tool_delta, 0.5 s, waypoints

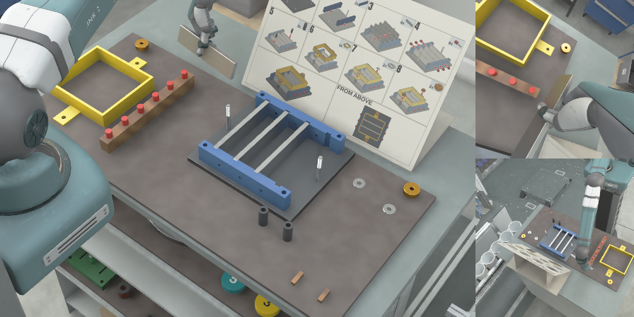R -50 976 1190, 34 80 -50, -44 60 66, 0, tips 47 55 114, 20 40 114, 6 40 64. Base. Camera 1079, 0 74 67, 100 0 0

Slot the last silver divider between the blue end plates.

R501382549501534544500t491505499i500494495m500500500 B500500500
